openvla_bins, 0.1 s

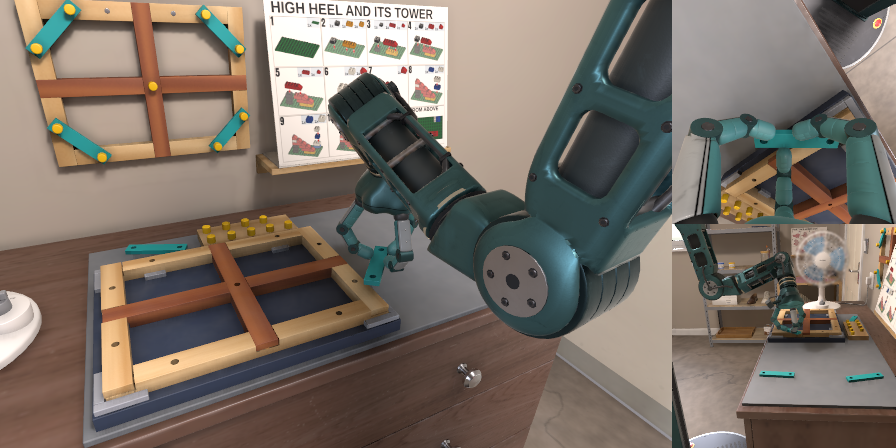R 72 55 629, -3 89 45, -69 30 -66, 26, tips 0 -20 135, 17 10 135, -21 12 137. Base. Camera 386, 3 -90 -44

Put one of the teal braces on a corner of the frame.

121 132 119 127 132 128 19 128 128 128 128 128 128 128 128 128 128 128 128
